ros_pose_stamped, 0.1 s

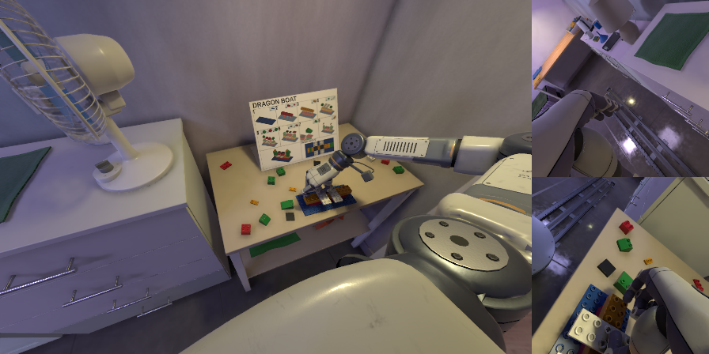R 374 -393 56, 0 0 -100, 24 97 0, 25, tips 16 19 106, 16 74 108, 6 44 73, -10 40 63, -22 39 57. L 323 242 522, -5 4 -100, -45 -89 -2, 96, tips 15 12 123, 21 -106 124, 4 -106 125, -13 -107 122, -28 -104 102. Base. Head -29 48. Camera 119 -38 598, 58 -33 -74, -49 -87 0
right_pose: {position: {x: 0.3744, y: -0.3928, z: 0.0564}, orientation: {x: -0.120, y: -0.993, z: 0.001, w: 0.001}}
right_gripper: {position: 0.0250}
right_thumb: {thumb_x: 0.0165, thumb_y: 0.0189, thumb_z: 0.1065}
right_index: {index_x: 0.0164, index_y: 0.0740, index_z: 0.1079}
right_middle: {middle_x: 0.0063, middle_y: 0.0437, middle_z: 0.0732}
right_ring: {ring_x: -0.0099, ring_y: 0.0400, ring_z: 0.0627}
right_little: {little_x: -0.0216, little_y: 0.0394, little_z: 0.0571}
left_pose: {position: {x: 0.3228, y: 0.2420, z: 0.5219}, orientation: {x: -0.972, y: 0.233, z: 0.028, w: 0.016}}
left_gripper: {position: 0.0960}
left_thumb: {thumb_x: 0.0150, thumb_y: 0.0120, thumb_z: 0.1231}
left_index: {index_x: 0.0211, index_y: -0.1057, index_z: 0.1242}
left_middle: {middle_x: 0.0040, middle_y: -0.1062, middle_z: 0.1253}
left_ring: {ring_x: -0.0126, ring_y: -0.1069, ring_z: 0.1215}
left_little: {little_x: -0.0282, little_y: -0.1044, little_z: 0.1022}
base: {forward: 0.0000, left: 0.0000, turn_left: 0.000}
head: {pan: -0.511, tilt: 0.840}

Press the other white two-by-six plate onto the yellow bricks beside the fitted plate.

right_pose: {position: {x: 0.3758, y: -0.3902, z: 0.0478}, orientation: {x: -0.120, y: -0.993, z: 0.001, w: 0.000}}
right_gripper: {position: 0.0241}
right_thumb: {thumb_x: 0.0166, thumb_y: 0.0194, thumb_z: 0.1065}
right_index: {index_x: 0.0163, index_y: 0.0742, index_z: 0.1080}
right_middle: {middle_x: 0.0063, middle_y: 0.0437, middle_z: 0.0735}
right_ring: {ring_x: -0.0099, ring_y: 0.0400, ring_z: 0.0647}
right_little: {little_x: -0.0213, little_y: 0.0401, little_z: 0.0584}
left_pose: {position: {x: 0.3229, y: 0.2419, z: 0.5217}, orientation: {x: -0.972, y: 0.233, z: 0.029, w: 0.015}}
head: {pan: -0.509, tilt: 0.840}
